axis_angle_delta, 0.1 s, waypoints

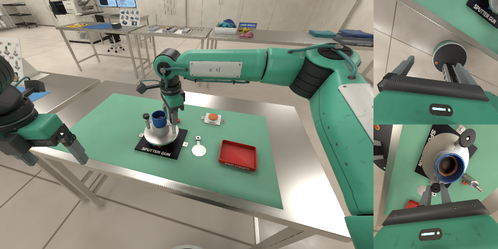R 566 37 137, -1 0 -100, 92 38 -1, 23. L 347 300 207, 0 0 -100, 0 -100 0, 110. Camera 138 0 502, 74 -2 -68, -3 -100 0

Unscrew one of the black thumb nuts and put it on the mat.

right position: -0.1 0.0 0.0; rotation: 0.00 0.01 1.00 28.5; gripper: 0.0
left position: 0.0 0.0 0.0; rotation: 0.77 -0.64 -0.01 0.1
